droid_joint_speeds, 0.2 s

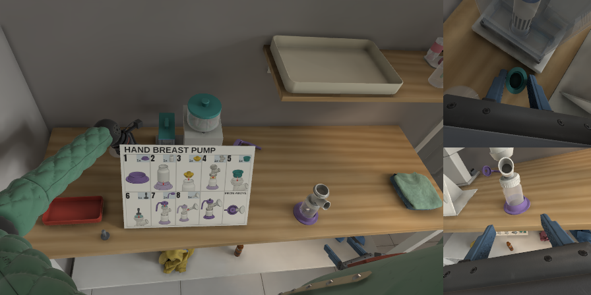R joints -55 45 -14 125 -80 -39 -69, 295 -373 84, 93 -6 -37, -6 -100 1, 80. L joints 52 32 -78 68 93 -51 117, 861 135 50, 6 -54 -84, -99 -10 -1, 36. Torso joints 909. Base. Camera 117 240 1014, 55 -33 -77, -37 -92 12

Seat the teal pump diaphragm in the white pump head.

[0.00, 0.00, 0.00, -0.01, -0.01, 0.00, 0.01, 0.28, 0.21, 0.04, 0.01, 0.08, 0.18, -0.46, -0.56, 0.68, 0.004, 0.000, 0.000, 0.00]
